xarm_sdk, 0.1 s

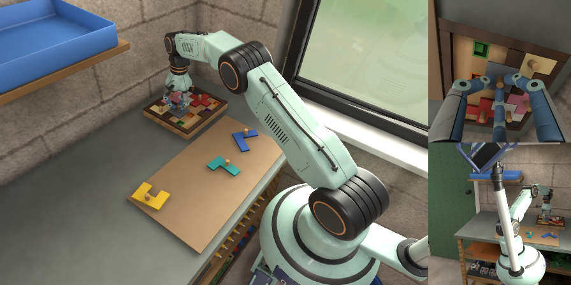R -297 -630 59, 2 -1 -100, -36 -93 0, 19, tips 0 -18 146, 15 9 146, -16 9 146. Base. Camera 430 -88 737, -64 -33 -69, -51 86 7
arm.set_servo_cartesian([-296.6, -630.0, 59.3, 179.8, -1.2, -20.8])
arm.set_gripper_position(116)
arm.move_thumb(0.0, -17.7, 146.3)
arm.move_index(15.1, 8.8, 146.3)
arm.move_middle(-15.6, 8.7, 146.4)
base.move(0.0, 0.0, 0.0)

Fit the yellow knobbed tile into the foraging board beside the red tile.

arm.set_servo_cartesian([-285.1, -620.0, 74.2, 179.8, -1.2, -21.0])
arm.set_gripper_position(173)
arm.move_thumb(0.0, -22.4, 146.3)
arm.move_index(19.9, 10.8, 146.4)
arm.move_middle(-19.6, 11.7, 146.4)
base.move(0.2, 0.2, 0.0)
